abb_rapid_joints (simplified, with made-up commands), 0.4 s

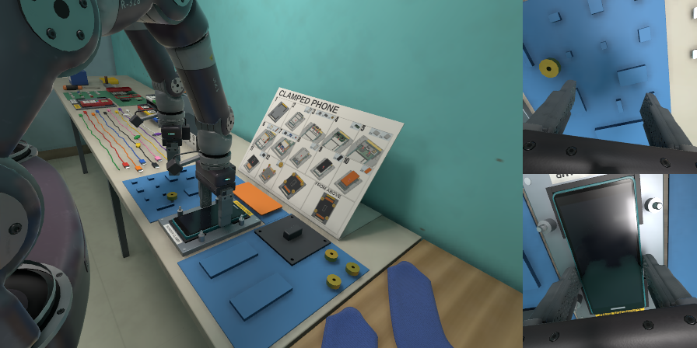R joints -33 37 26 85 0 32 33, 419 44 31, 0 0 -100, 0 100 0, 78. L joints 12 24 28 101 0 27 -38, 418 265 63, 0 0 -100, 43 90 0, 80. Torso joints 677. Base. Camera 137 -439 421, 58 67 -46, 78 -62 8
T_ROB_R: MoveAbsJ [-33.0,36.6,26.4,84.5,0.2,32.3,33.1], v10, fine, tool0;
T_ROB_R: g_MoveTo 78.2;
T_ROB_L: MoveAbsJ [12.0,23.7,28.3,101.0,0.3,27.1,-37.6], v10, fine, tool0;
T_ROB_L: g_MoveTo 80.2;
Set_torso [676.9];
Set_base [0.0,0.0,0.0];

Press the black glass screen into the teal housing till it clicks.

T_ROB_R: MoveAbsJ [-33.7,34.5,27.1,86.7,0.2,31.5,33.9], v40, fine, tool0;
T_ROB_R: g_MoveTo 77.6;
Set_base [-0.1,0.2,0.0];
